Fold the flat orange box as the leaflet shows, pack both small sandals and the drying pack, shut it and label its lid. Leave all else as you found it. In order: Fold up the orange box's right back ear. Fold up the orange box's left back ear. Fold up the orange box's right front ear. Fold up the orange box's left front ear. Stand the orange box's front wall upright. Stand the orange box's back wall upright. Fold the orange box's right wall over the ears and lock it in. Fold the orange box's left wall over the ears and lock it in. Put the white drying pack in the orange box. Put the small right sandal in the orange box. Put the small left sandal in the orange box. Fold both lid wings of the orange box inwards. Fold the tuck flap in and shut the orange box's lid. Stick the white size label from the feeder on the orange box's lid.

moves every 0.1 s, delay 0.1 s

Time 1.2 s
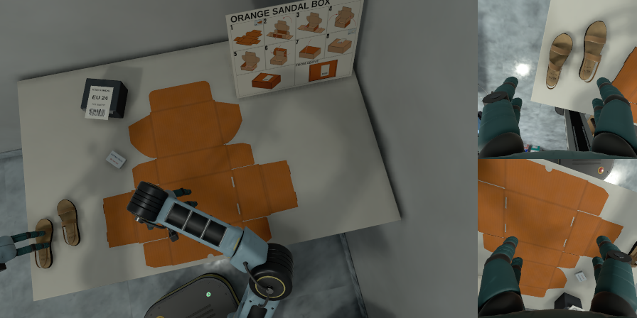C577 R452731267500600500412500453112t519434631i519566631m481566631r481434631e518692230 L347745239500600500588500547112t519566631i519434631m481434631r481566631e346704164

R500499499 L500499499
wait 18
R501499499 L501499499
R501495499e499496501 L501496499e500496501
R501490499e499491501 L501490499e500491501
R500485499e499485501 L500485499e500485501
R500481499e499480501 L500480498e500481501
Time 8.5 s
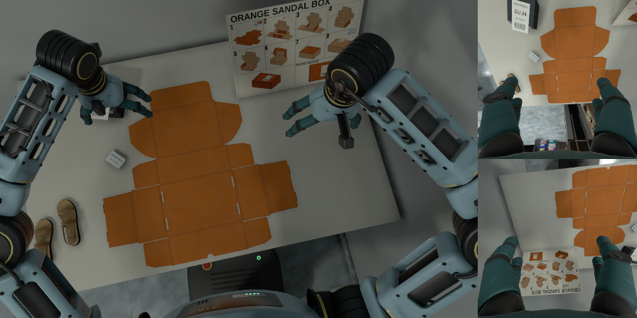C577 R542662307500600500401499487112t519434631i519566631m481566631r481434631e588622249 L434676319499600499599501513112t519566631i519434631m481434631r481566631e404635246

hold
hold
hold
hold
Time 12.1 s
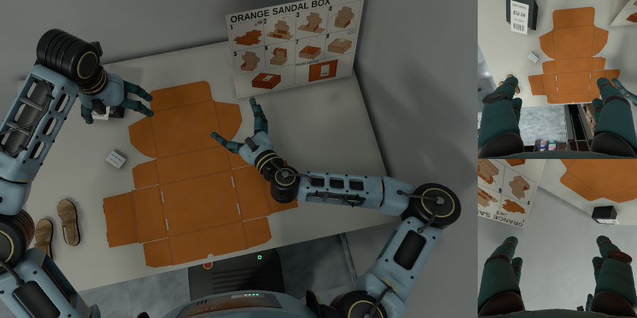C577 R501711324457541581421527445112t519434631i519566631m481566631r481434631e599679262 L433676318500600500599500513112t519566631i519434631m481434631r481566631e406635248

R546518512460536497500e482511511
R537515493459528498500e484511509
R528512480459521499500e485510508
R521509472460515500500e486510507
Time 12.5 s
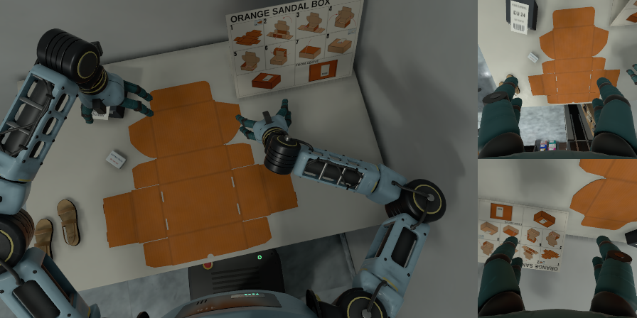C577 R516718329489574566405512470112t519434631i519566631m481566631r481434631e594683265 L433676319500600500599500513112t519566631i519434631m481434631r481566631e406635248

R518510470461509499500e488510505
R519516471463505498500e490512503
R521524476468501497500e494512500
R522529482475499497500e497511498
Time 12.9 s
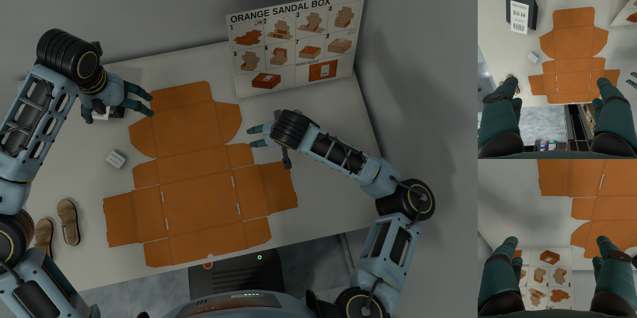C577 R525724317497598521402501480112t519434631i519566631m481566631r481434631e591687267 L433676318500600500599500513112t519566631i519434631m481434631r481566631e406635248

R519526488482499497500e499509497
R513516493490499498500e499506498
R506507496
hold
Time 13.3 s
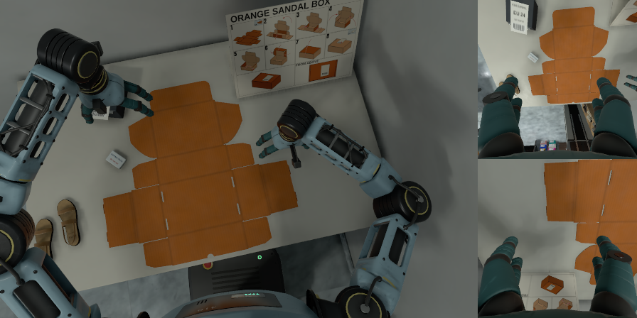C577 R531732313499600501402500479112t519434631i519566631m481566631r481434631e591690266 L433676319500600500599500513112t519566631i519434631m481434631r481566631e406635248

hold
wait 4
R500499498
hold
R500499498
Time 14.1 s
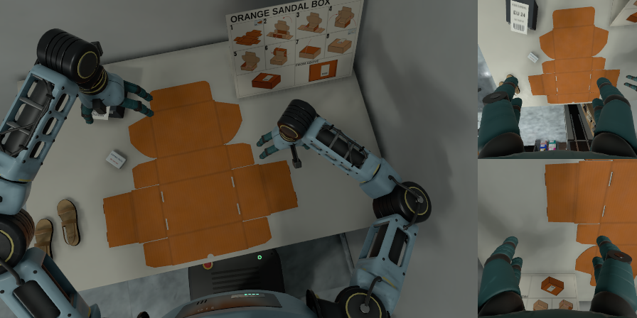C577 R531733313500600500402500479112t519434631i519566631m481566631r481434631e591690265 L433676319500600500599500513112t519566631i519434631m481434631r481566631e406635248

hold
hold
R494505500498499504500t500507500i500493500m500493500r500507500 L501516496502517500500t500493500i500507500m500507500r500493500
R489510501496498509500t500512500i500488500m500488500r500512500 L502532494503534501500t500488500i500512500m500512500r500488500
R485514501495497512500t500512500 L502545492504547502500t500488500i500512500m500512500r500488500
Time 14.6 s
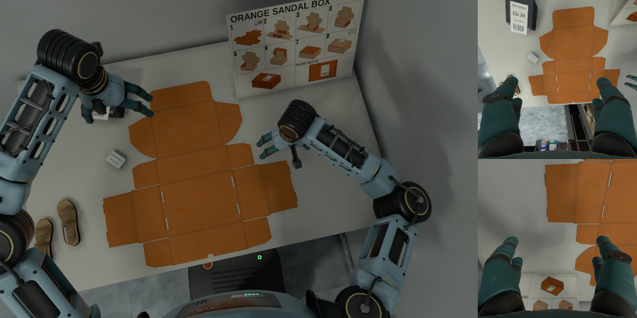C577 R531733313499600500402499478112t519435631i519565631m481565631r481435631e591691265 L433677318500600500600500508112t519565631i519435631m481435631r481565631e405635248

R484515502496497513500t500511500i500489500m500489500r500511500 L502547492504550502500t500489500i500511500m500511500r500489500e481517497
R484515502496497514500t500511500i500489500m500489500r500511500 L502547492503550503500t500489500i500511500m500511500r500489500
R485515502496497514500t500511495i500489498m500489498r500511498 L503546492503549504500t500489495i500511497m500511497r500489497
R485515501496497514500t500511490i500489493m500489493r500511493 L503547492503549504500t500489489i500511492m500511492r500489492
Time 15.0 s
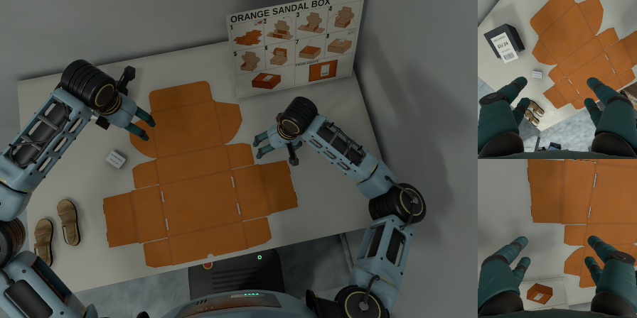C577 R525738314483598493405482476084t519451631i519551631m481551631r481449631e589694265 L434694316498600505587504451084t519549631i519449631m481449631r481551631e397641246

R485515502496497514500t500516482i500488486m500488486r500512486 L503546492503550504500t500483482i500513486m500513486r500487486e489519499
R485515502496497514500t500511490i500487489m500487489r500513489 L502546492503550505500t500489491i500513492m500513492r500487492e491517499
R485516502497497514500t500506499i500487497m500487497r500513497 L502546492503550506500t500490499i500520495m500520495r500480495e493517500
R485516501497497514500t500501498i500496495m500496495r500503495 L503547492503549507500t500497496i500504494m500504494r500496494e494518501
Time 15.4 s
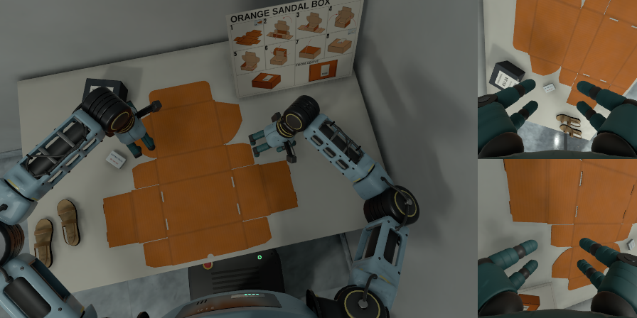C577 R519744314467594487410465473052t519468617i519536621m481536621r481464621e587698264 L435710314497599510542510410051t519531617i519464621m481464621r481536621e393648245

R486516501497497514500t500502495i500498494m500498494r500502494 L503547492503549507500i500500494m500500494r500500494e495519502
R488516501497497514500i500501494m500501494 L503546492503549508500i500496495m500496495r500504495e497518503
R489518501497497513500t500501499i500500499m500500499r500500499 L502546492502549509500t500498498i500502498m500502498r500498498e498517503
R489521501498498511500t500510495i500485494m500485494r500515494 L503547492502549509500t500490495i500516493m500516493r500484493e500517504
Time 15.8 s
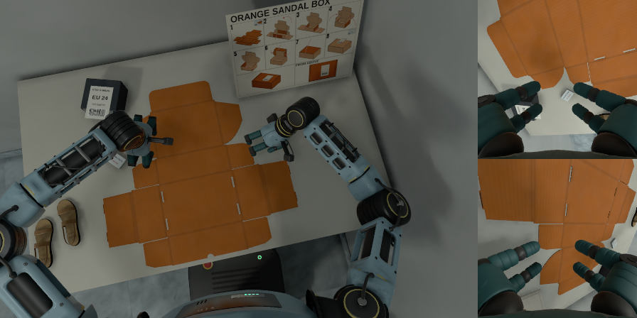C577 R514750315452586481419449472044t519471613i519531616m481531616r481469616e585702263 L436728312496599516481515403042t519528613i519470616m481470616r481530616e391654245

R489526501498499509500t500500499i500498498m500498498r500502498 L503547492502549510500t500501500i500501497m500501497r500499497e502516505
R492532501i500500497m500500497 L503547492502549511500i500498498m500498498r500502498
R494535500t500495502 L502546492502548511500
R497535499 L503547493502546511500
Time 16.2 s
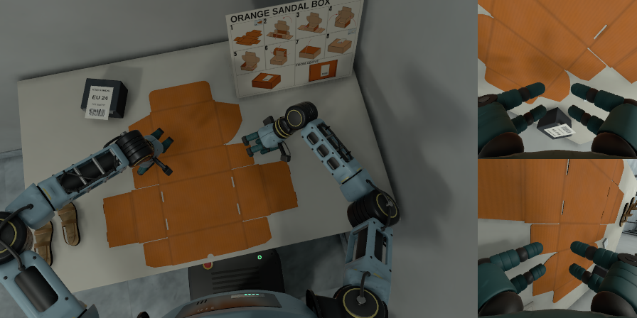C577 R510759316443579477426439472036t519473612i519526613m481526613r481474613e580707262 L437745310495598521427511432035t519526612i519475612m481475612r481525612e391660247

R499531498501500500500 L502548494502541510500
R500525498e492505499 L502552495501527507500e508530508
R501520499e491503501 L501554496501513504500
R501512500 L501548497
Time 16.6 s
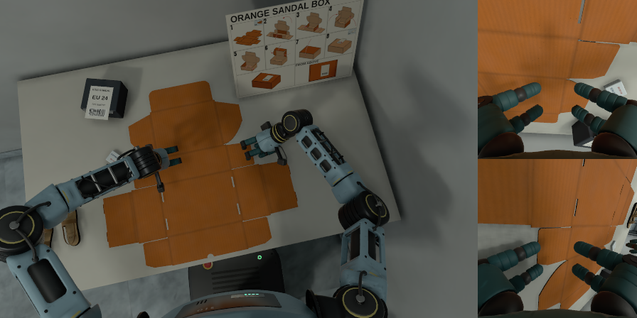C577 R509770316443579477427438472041t519471613i519529613m481529613r481472613e576710262 L437762308495597525403501476041t519529613i519472613m481472613r481528613e393668250

L500538498
L499528499
L500520499
L500511499
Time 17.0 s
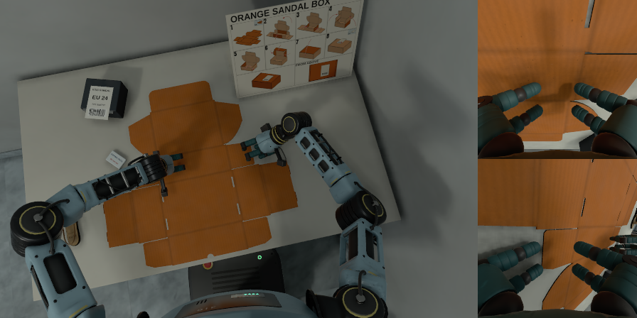C577 R509774316443579478427438471041t519471613i519529613m481529613r481471613e574711262 L438778307494597525402500480041t519529613i519472613m481472613r481528613e397677252

R500499499 L500506499
Li500499501
Lt500501501
hold
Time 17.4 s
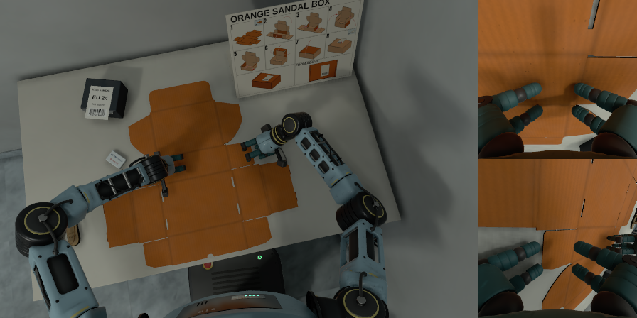C577 R509773316443579478427439471041t519471613i519529613m481529613r481471613e574710262 L438779307494597525402499479040t519528612i519472612m481472613r481528613e398678252

Li500498502
hold
R499503500
R498509500 Li500497502
R496511500500499500500 Lt500502501
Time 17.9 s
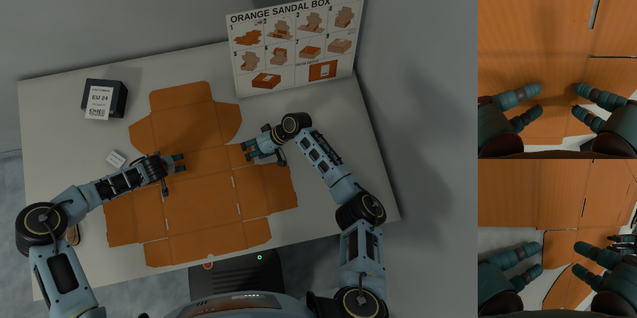C577 R509774316443579478426439471041t519471613i519529613m481529613r481471613e574711262 L438779307494597525402500479040t519528612i519472612m481472613r481528613e398678252

R494508499500498500500 Lt500502502i500497503
R493504498500496500500
R492501497500493500500
R493500497500493500500 Li500496503
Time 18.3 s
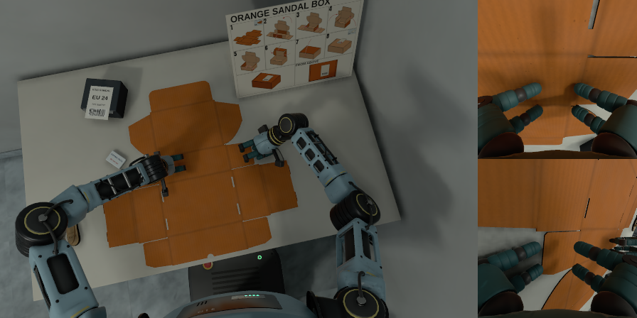C577 R507777315443579476428438469041t519472613i519529613m481529613r481472613e571711263 L438779307494597525402500479040t519528612i519472612m481472613r481528613e398678252

Rr500499500 Lt500502502
R496499498503498502500
R496498497508499504500 Lt500502502i500495503
R496497497513501506500
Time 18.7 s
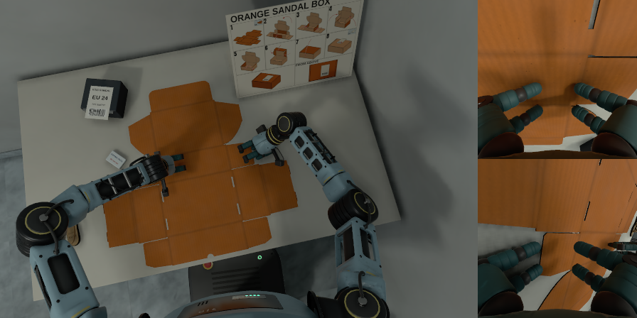C577 R507776315444579475429439465041t519471613i519529613m481529613r481471613e569711263 L438779307494597525402499479040t519529613i519473612m481472613r481528613e398678252

R496497497516504508500r500501499
R495497498516507508500 Li500494503
R493497498516511507500r500502498 Li500494504
R492497500513516506500
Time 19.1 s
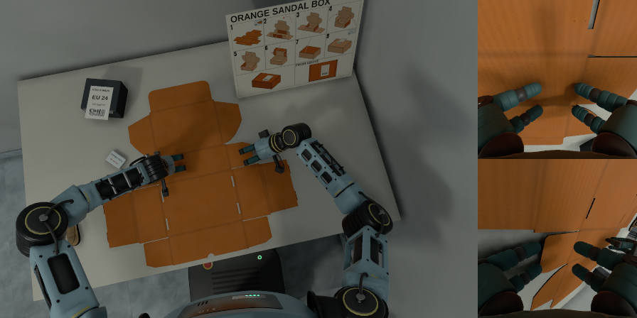C577 R506776315437578494431441457041t519472613i519529613m481529613r481470614e579714257 L438779307494597525402499479040t519529613i519473612m481472613r481528613e398678252

R491498501508520504500r500502498 Li500493504
R492498502503522502500 Lt500502502
R493499503501523501500
R494499504499523501500 Li500492504
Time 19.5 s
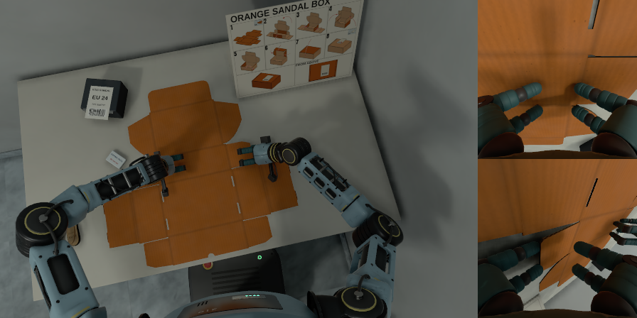C577 R504775316436575517424442470041t519471613i519529613m481529613r481472612e585716250 L438779307494597525402499479040t519529613i519473613m481472613r481528613e398678252

R495498505497522501500
R496497505493519502500
R497495504487514502500r500499501 Li500491504
R498495503482507502500
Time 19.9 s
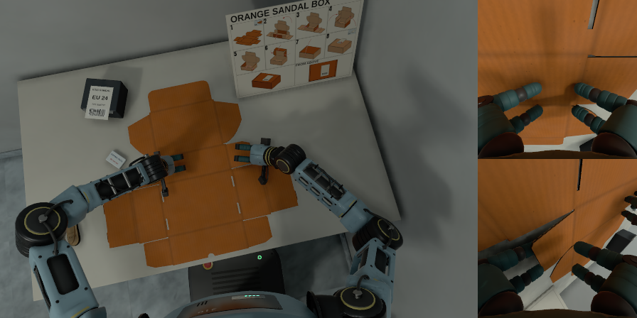C577 R503774318441576528420441493042t519471613i519529613m481529613r481473612e586718247 L438779307494597525402500479040t519529613i519473613m481472613r481528613e398678252

R497493501479499502500
R493492498482491502500t500501499r500499501 Lt500503502
R485491494487485501500 Li500491504
R480488491493481501500 Li500490504
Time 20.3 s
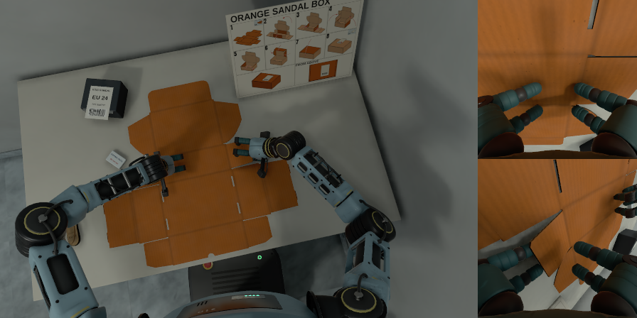C577 R502772318439579509421439505041t519471613i519529613m481529613r481472613e581717252 L438779307494597525402500479040t519529613i519472613m481472613r481528613e398678252

R479483490497478500500
R478479490499480500500
R474478491500485500500
R469482491500491500500 Li500489504
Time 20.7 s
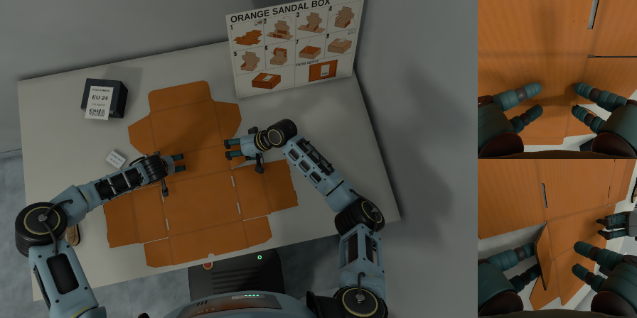C577 R495767315439579492422438490041t519472613i519529613m481529613r481471613e574714258 L438779307494597525402500479040t519529613i519472613m481472613r481528613e398678252

R465487492
R463496492
R463503492 Li500489504
R466512492 Li500489504
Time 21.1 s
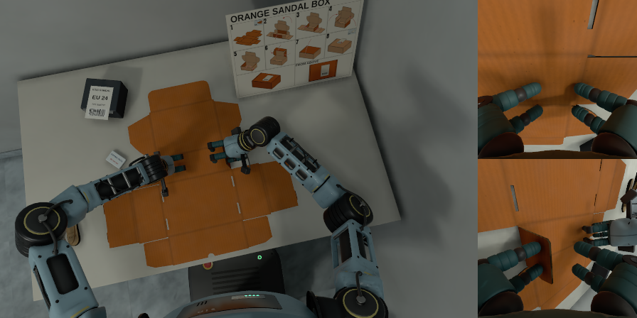C577 R482763311440579487423438484041t519472613i519529613m481529613r481471613e567713262 L438779307494597525402500479041t519528613i519472613m481472613r481528613e398678252

R469519493500500500500
R474524494 Li500489504
R481525495
R488520497
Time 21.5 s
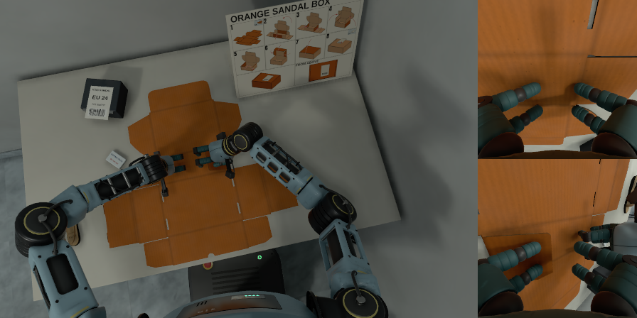C577 R472768309440579487423438484040t519472612i519529613m481529613r481471613e558715262 L438779307494597525402500480041t519528613i519472613m481472613r481528613e398678252

Rt500499501
R498504500
Lt500504502
hold
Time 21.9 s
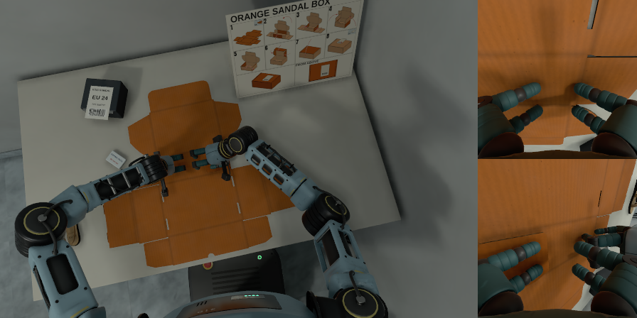C577 R469773308440579487423438484041t519471613i519529613m481529613r481471613e554716261 L438779307495597525402500480041t519528613i519471613m481472613r481528613e398678252

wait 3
R501501501
hold
Li500488504
R500500500t500500499
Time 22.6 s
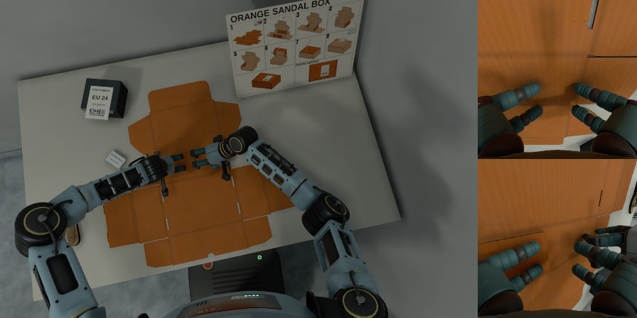C577 R469774309440579487423438484041t519471613i519529613m481529613r481471613e554716261 L438779307495597525402500480041t519528613i519471613m481472613r481528613e398678252

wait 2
R510500503500499500500
R518501505t500499501 L499505499500500499500
R517504504 L495497498499501495500
R509507502 L489487497498503489500
